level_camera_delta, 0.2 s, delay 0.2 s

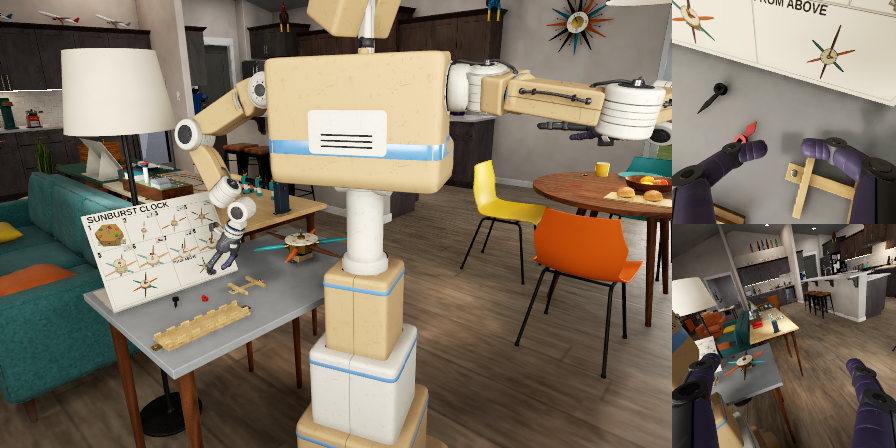R 576 142 1170, -55 14 82, 82 27 50, 126, tips 0 -74 146, 0 74 147. L -387 571 1295, -43 89 13, 42 7 91, 30, tips 0 24 130, 0 -23 131. Base. Camera 637, -1 31 95, 100 2 0

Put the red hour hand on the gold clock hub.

R500500499 L466516440510489504501t500500500i500501500
